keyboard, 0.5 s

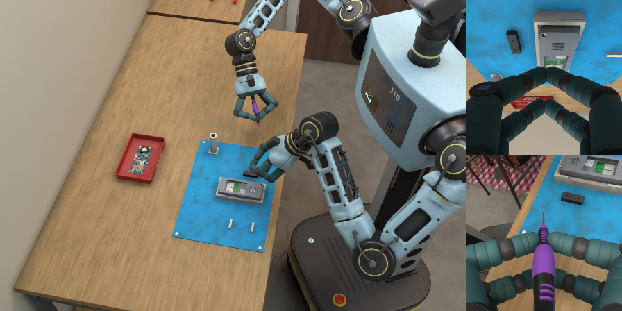R 69 1054 937, 22 66 -71, -97 13 -19, 3, tips 18 -10 107, 19 9 108, -19 5 109, -19 -5 109. L 66 1040 773, -56 82 11, -19 0 -98, 0, tips 19 7 128, 19 -3 127, -19 -5 127, -19 6 127. Base. Camera 1135, 0 79 62, 100 0 0

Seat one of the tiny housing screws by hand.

R> x3 index 0 0 1 L> a3 f4 w1 k4 l18 thumb 0 -3 -2 index 0 3 -2 middle 0 3 -2 ring 0 -3 -2
